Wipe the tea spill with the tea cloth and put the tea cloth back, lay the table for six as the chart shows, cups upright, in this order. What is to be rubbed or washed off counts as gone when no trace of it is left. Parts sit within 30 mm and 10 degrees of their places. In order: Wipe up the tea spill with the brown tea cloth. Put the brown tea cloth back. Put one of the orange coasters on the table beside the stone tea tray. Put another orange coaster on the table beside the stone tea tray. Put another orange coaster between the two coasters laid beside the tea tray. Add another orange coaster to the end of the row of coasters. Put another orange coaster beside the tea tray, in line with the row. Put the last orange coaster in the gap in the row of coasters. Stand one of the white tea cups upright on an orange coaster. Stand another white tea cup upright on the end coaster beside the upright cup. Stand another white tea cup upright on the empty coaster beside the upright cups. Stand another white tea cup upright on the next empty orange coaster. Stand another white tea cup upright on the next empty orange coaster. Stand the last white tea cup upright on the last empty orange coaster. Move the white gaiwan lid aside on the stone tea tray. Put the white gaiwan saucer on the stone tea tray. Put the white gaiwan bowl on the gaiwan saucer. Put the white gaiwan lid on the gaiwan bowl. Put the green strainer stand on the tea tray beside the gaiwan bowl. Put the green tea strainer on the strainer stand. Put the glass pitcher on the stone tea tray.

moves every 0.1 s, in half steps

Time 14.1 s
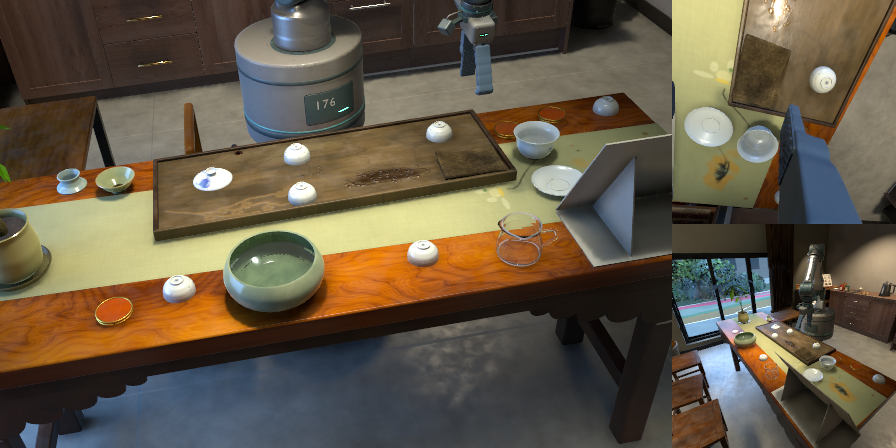C537 R558684621498599512483488598090e504569669

hold
hold
hold
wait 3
E509494
E533477
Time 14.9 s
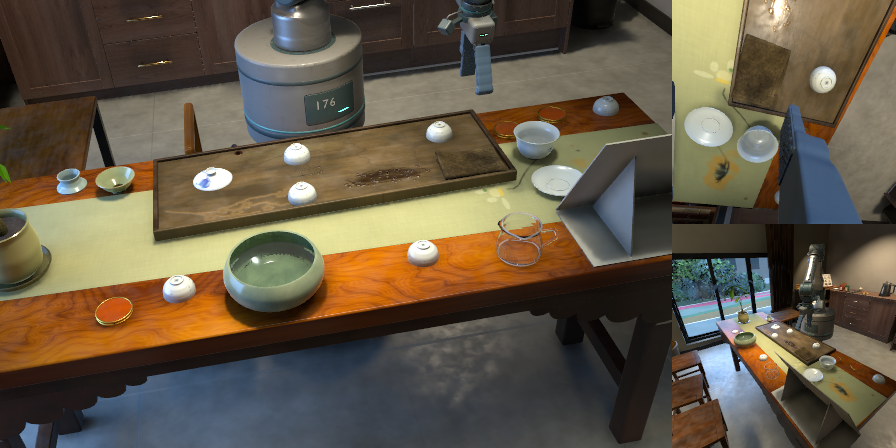C537 R558684621498599512483488598090e504569669

E565454
E593435
E604427
E592436
E562457
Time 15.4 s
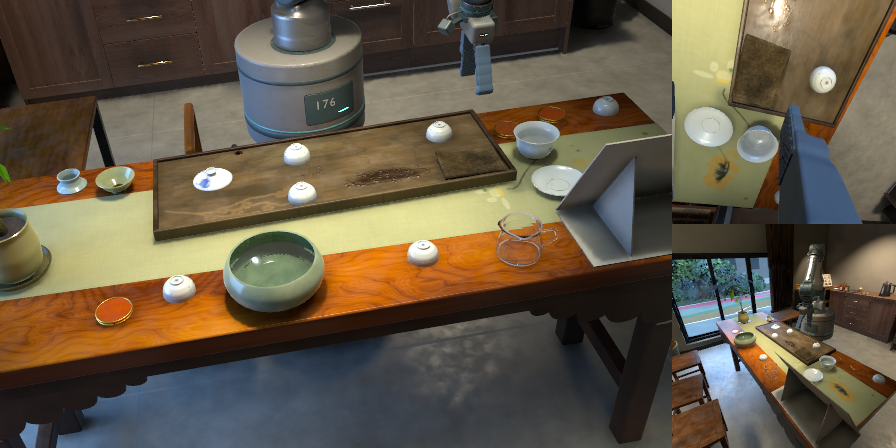C537 R558684621498599512483488598090e504569669

hold
hold
hold
hold
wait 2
R498498502
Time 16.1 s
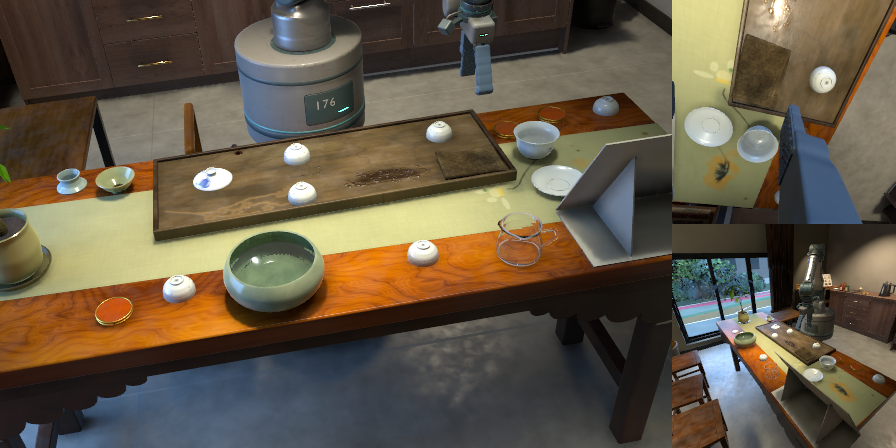C537 R558684621498599512483488598090e504569669

R498504502e503510496
R498516502e503522496
R498530502e503536496
R498542502e503546496
R498552502e505552495
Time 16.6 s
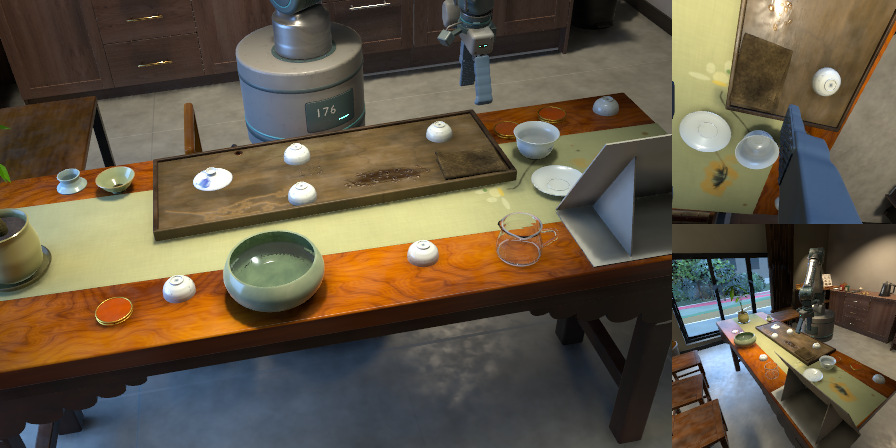C537 R558690621498599512483488598090e504575669

R498552502e505552495
R498550502e505550495
R498544502e503548496
R498542502e503548496
R498540500e503548496
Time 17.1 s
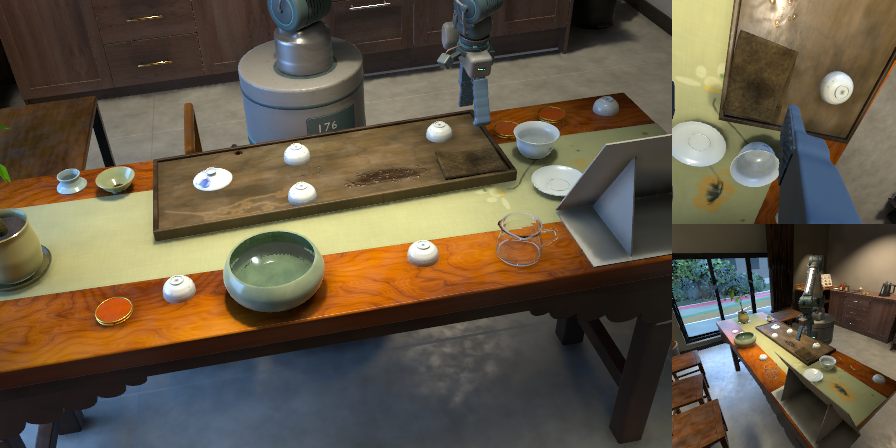C537 R558704621498599512483488598090e505587669

R498542500e503548496
R498542500e503548496
R498542502e502548498
R498542502e502548498
R498542502e502548498
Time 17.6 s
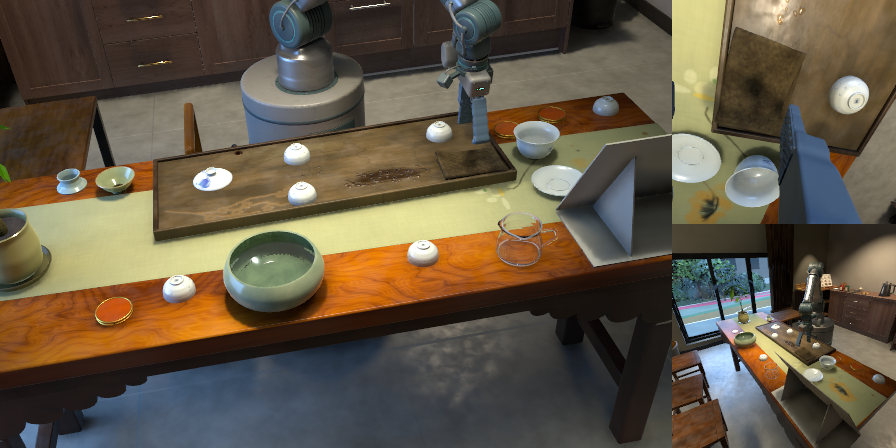C537 R558716621498599512483488598090e505598669

R498540502e500546498
R498534502e500544500
R498522502e498536502
hold
hold
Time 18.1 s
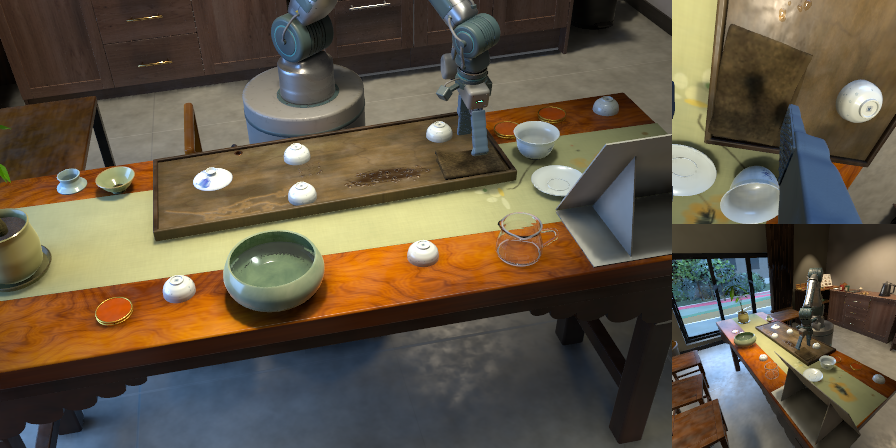C537 R558722621498599512483488598090e504607670

hold
hold
hold
R498500500500500500470
R498508502
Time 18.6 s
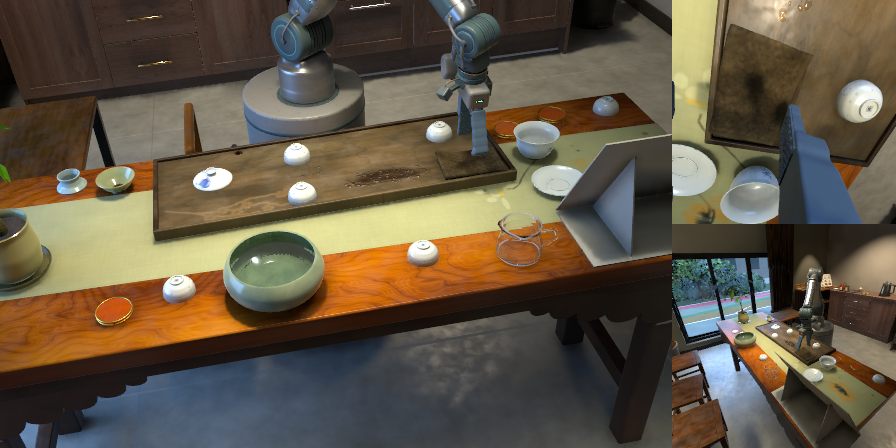C537 R558722621498599512483488598090e504607670

R496520501
R494538501
R494552501
R493552503
R496540501
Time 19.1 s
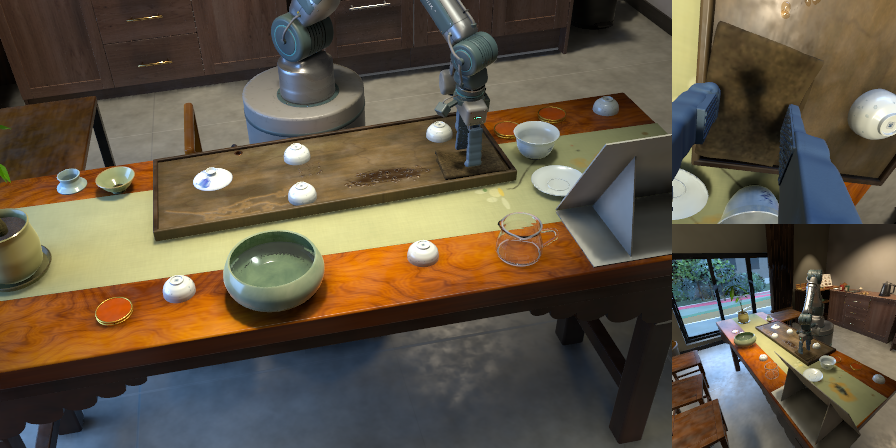C537 R558733621498599512483488598060e507610666

R496528501
R498522502
R498512502
R498508502
hold
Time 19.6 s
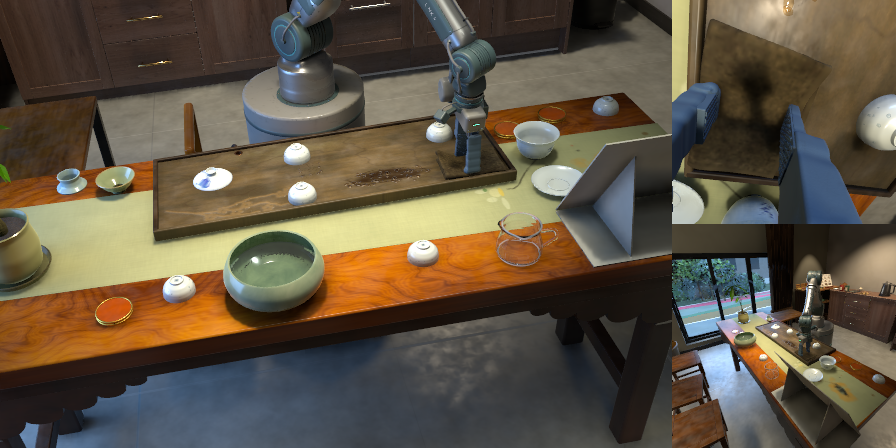C537 R557737621498599511483489598060e509611665

R498504502502500500488
R498504502
R496504501502500500476
hold
R497504504502500500487
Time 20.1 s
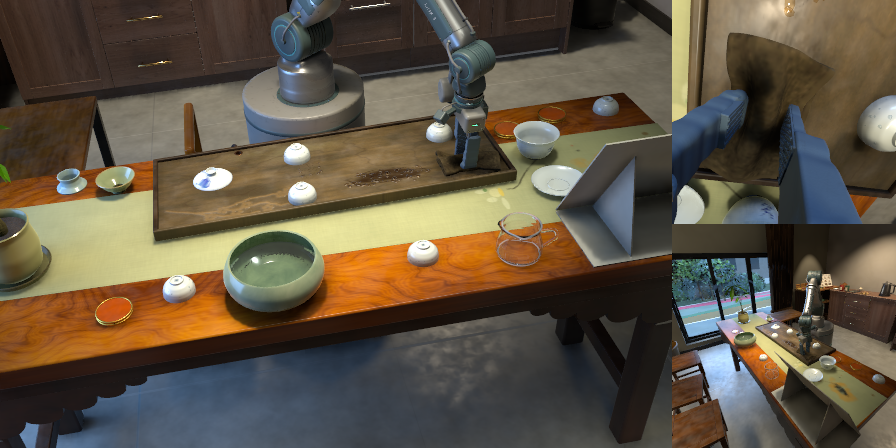C537 R557737621498599511483489598032e508611665

hold
R498502502502500500487
hold
R498502502500500500485
hold
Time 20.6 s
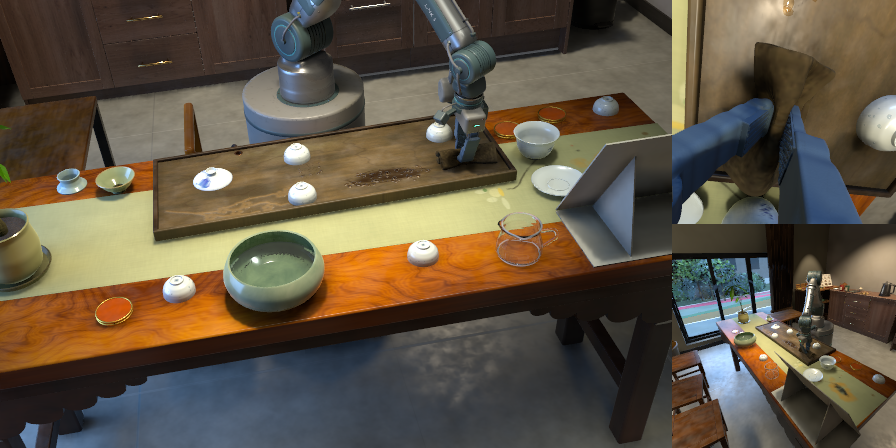C537 R557737621498599512483488598012e509612665

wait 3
R500500500
R500496500
R500490502
R498486502
R498486502
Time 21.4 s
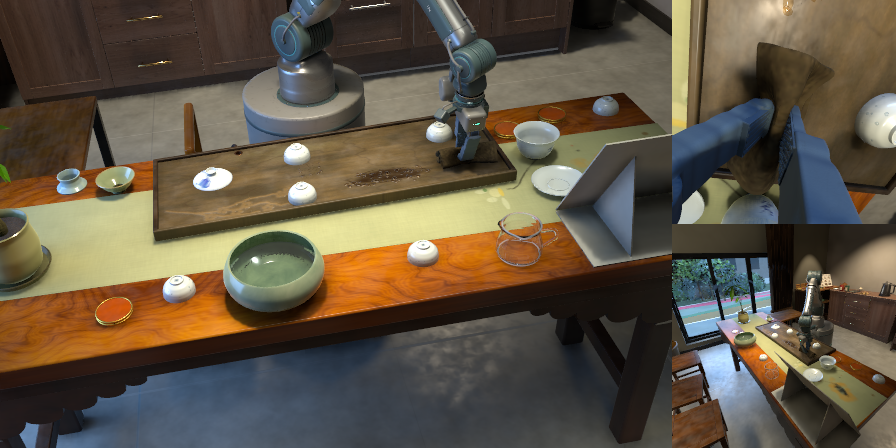C537 R557736621498599512483488598012e508611665

R498490500
R498492500
hold
hold
hold
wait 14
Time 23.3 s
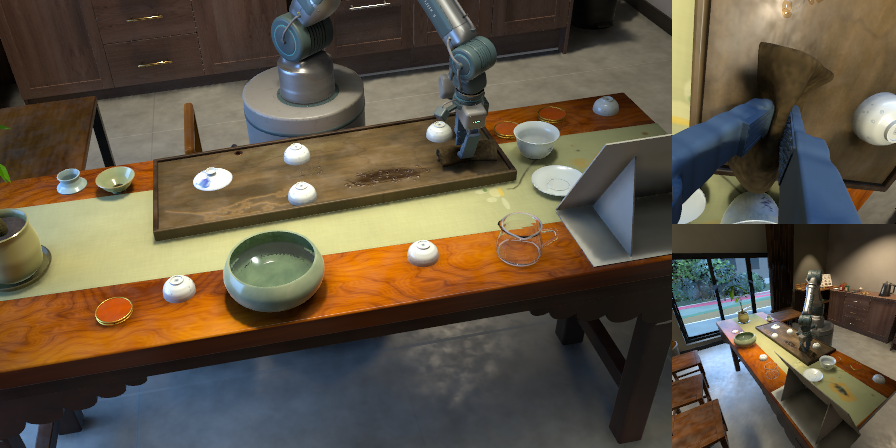C537 R557735621498599512483488598012e508611665

R489500496
R476502488
R460506476
R450508471
R442508471
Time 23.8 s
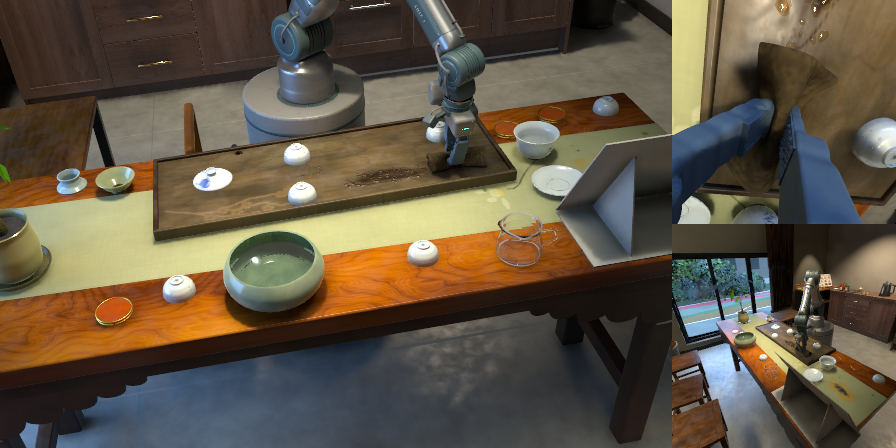C537 R550736616498599512483488598012e505611663

R440506473
R433504478
R428502483
R421500488
R421500488
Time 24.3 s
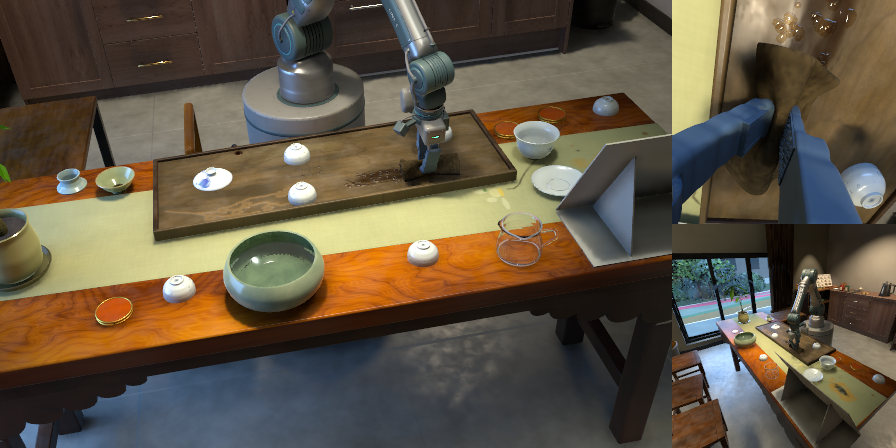C537 R532737611499599512483488598012e497608661

R419500486
R419502488
R421500488
R423500488
R423500488
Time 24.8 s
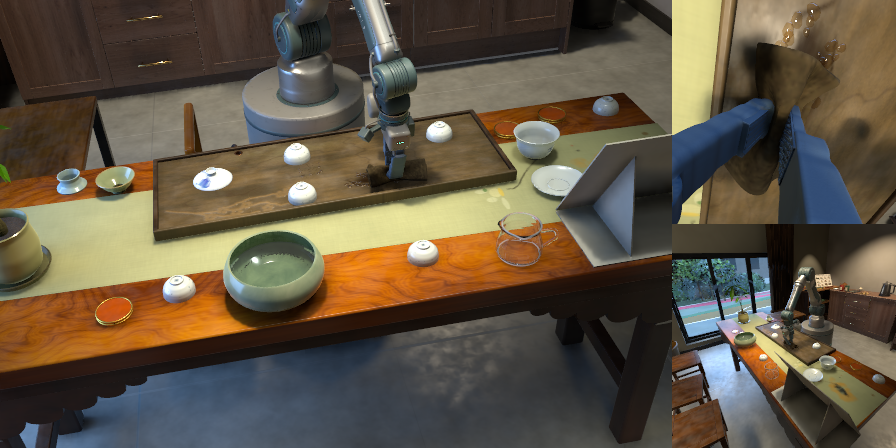C537 R513737607498599512483488598012e488606660

R421500488500500500500
R421500488
R421500488
R423500488
R423498488
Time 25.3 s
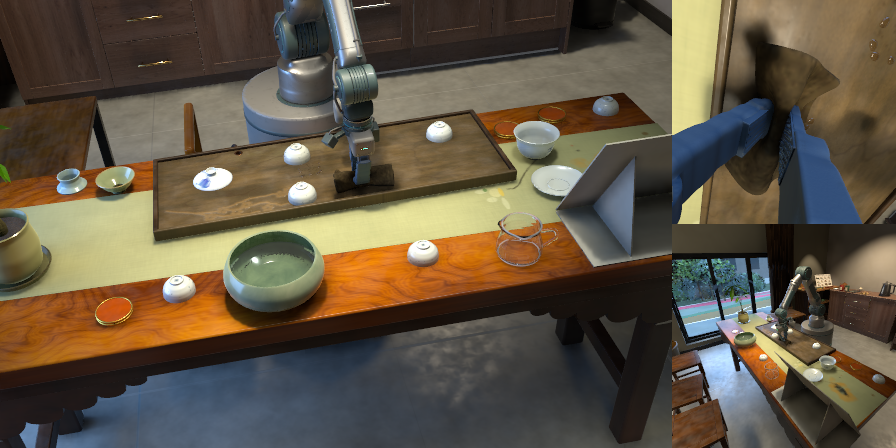C537 R495737604499599512483488598012e479604659

R431488490
R441474491
R459452503500496502500
R471438517500494502500
R465450546500486502500
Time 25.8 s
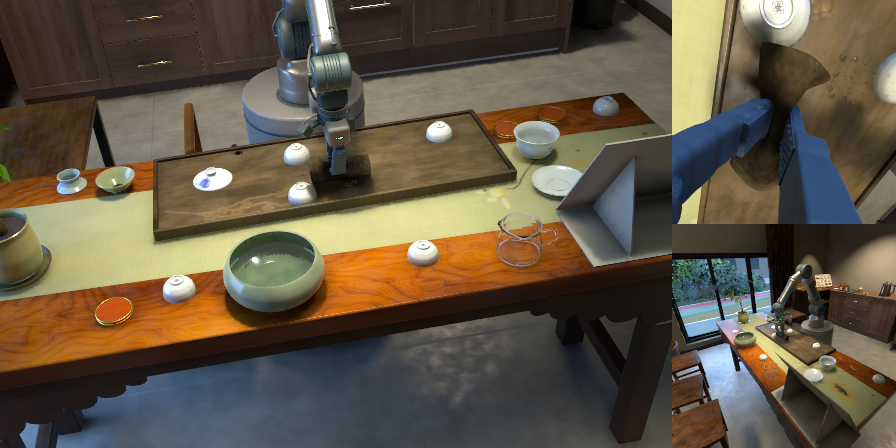C537 R482727604498599512480488597012e472601664

R449476569500480500500
R446500574500478500500
R454514562500482500500
R473538540499488502500
R483554518
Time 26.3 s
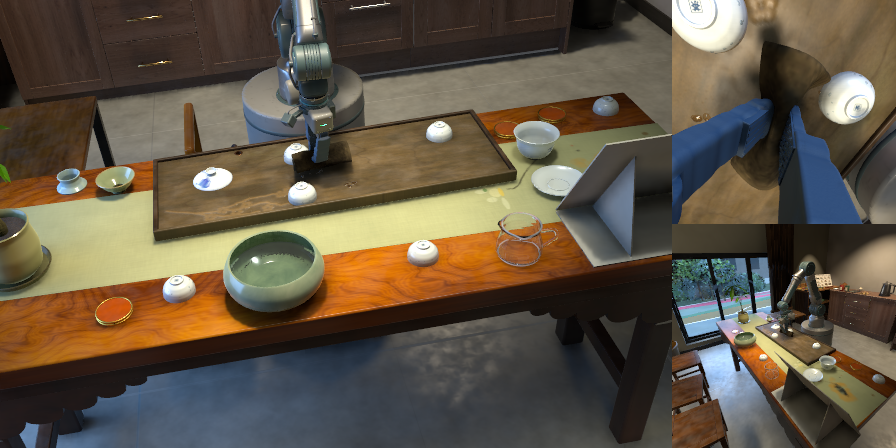C537 R471732619496599511467488594012e467596674

R477548498
R460528488
R446510485
R447502489
R473500505
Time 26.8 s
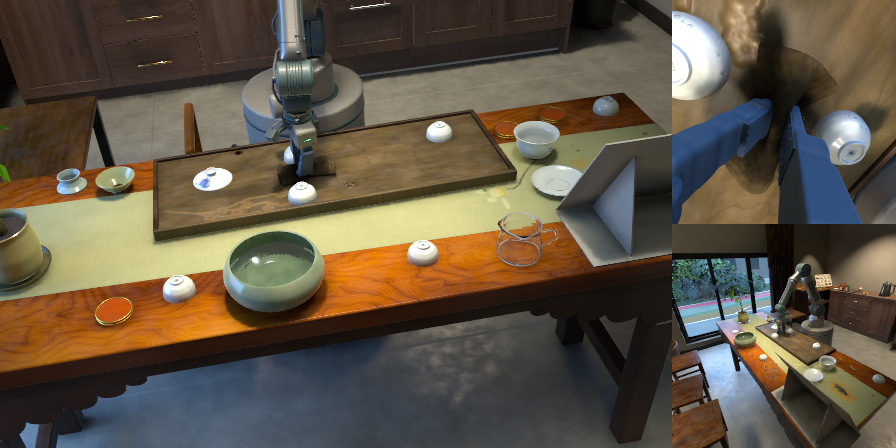C537 R460737616497599511467488594012e464599667

R507500522
R540500530
R556500529
R544500526
R519498524
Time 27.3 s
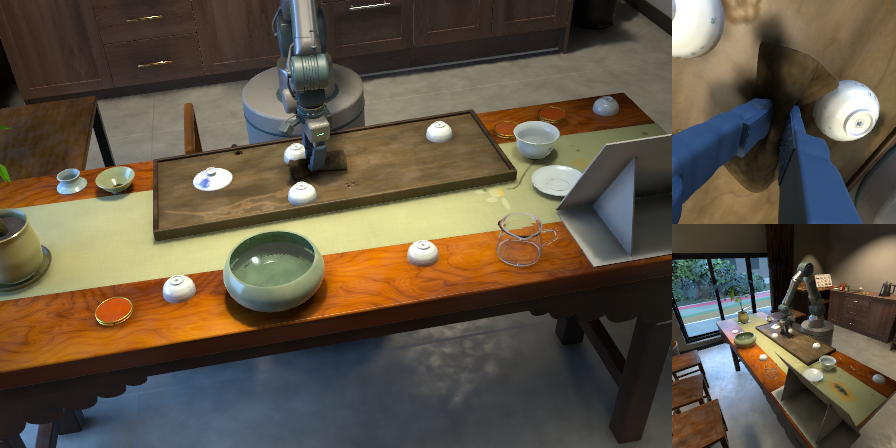C537 R469737622495599511467488594012e467597670

R481498510
R453500494
R453500483
R471500485
R490500492
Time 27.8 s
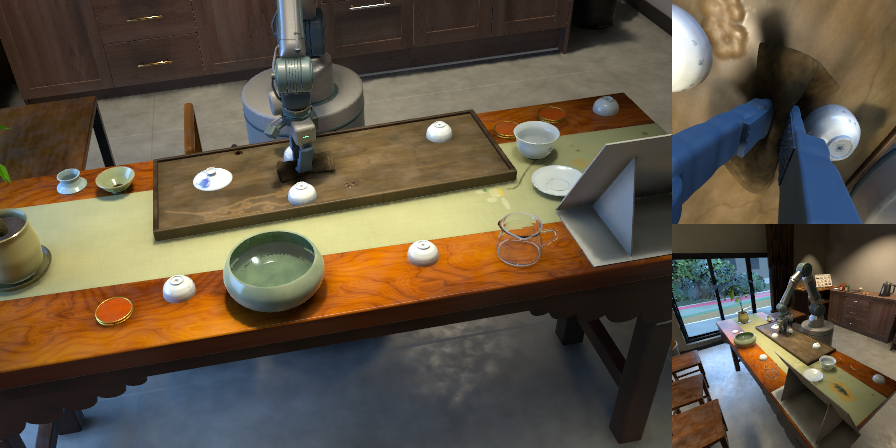C537 R461737620496599512467488593012e464598669

hold
R502498501500498500500
hold
hold
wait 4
R517482500
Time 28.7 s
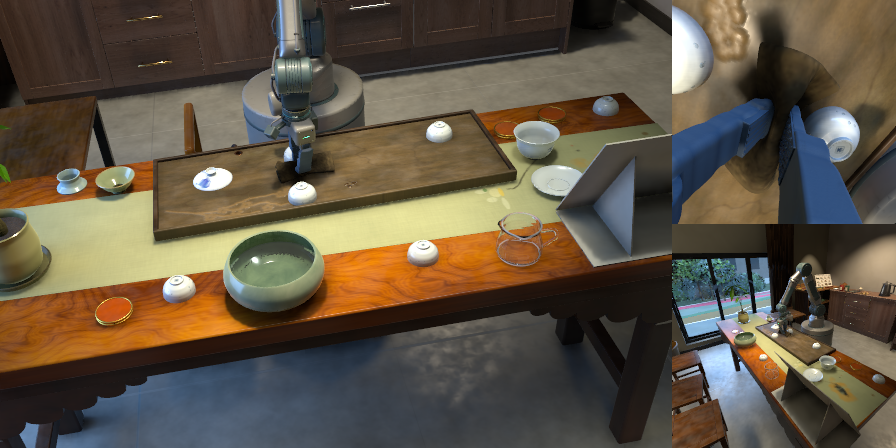C537 R461737619496599512466487593012e464598669

R532462499
R542444490497504501500
R542442479500508500500
R554458462501514498500
R570484448501518498500
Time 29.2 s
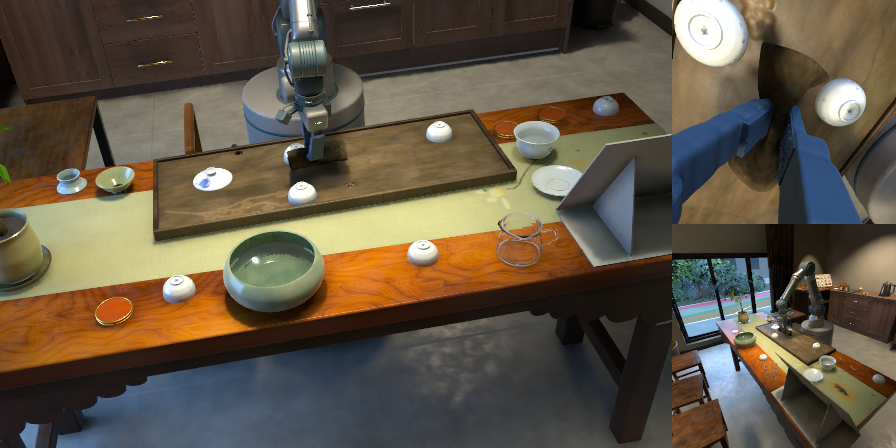C537 R470726615496599512471488595012e467596674

R573508447500520500500
R564522455498518499500
R538540476
R522552492498504498500
R528546505498502498500
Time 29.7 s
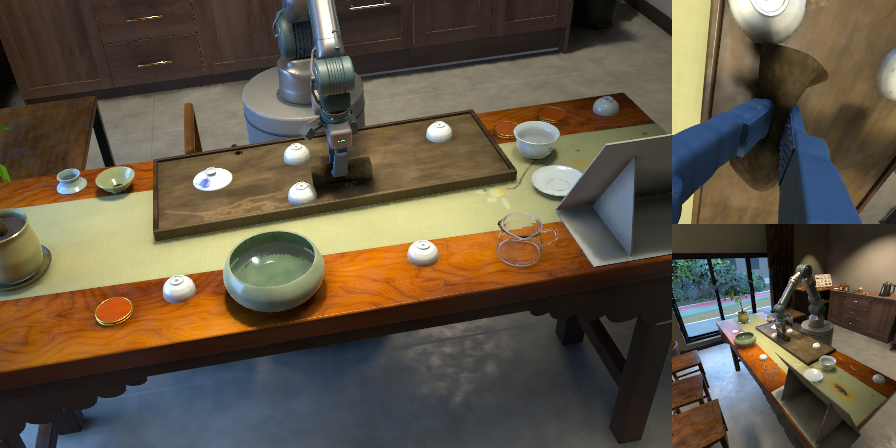C537 R483733606498599513482487598012e473602662

R549528511
R568510517
R576502516
R576500516
R576500516
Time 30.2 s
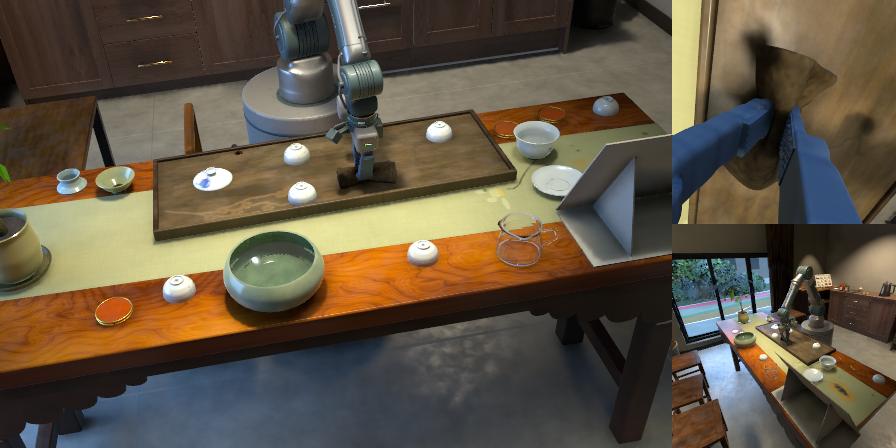C537 R497737608498599512483488598012e480603661

R576500516
R578500516
R578500516
R576500516
R576502516
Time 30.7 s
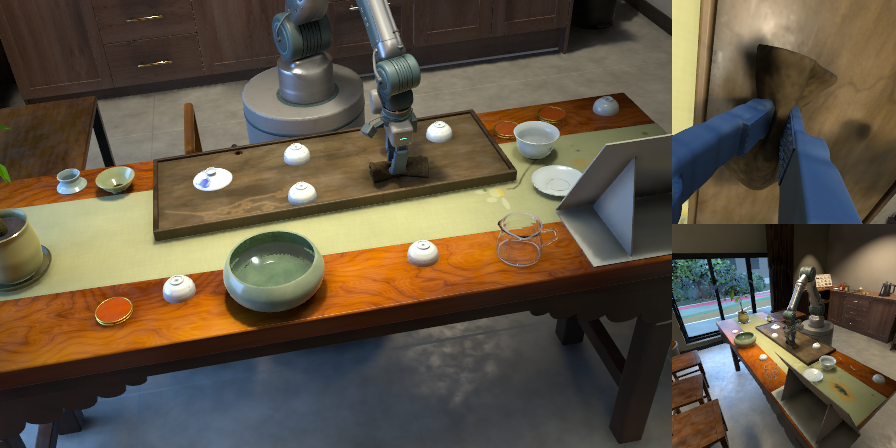C537 R518737612498599512483488598012e489605662

R576502516
R578500516
R578500516
R576500516
R574500516
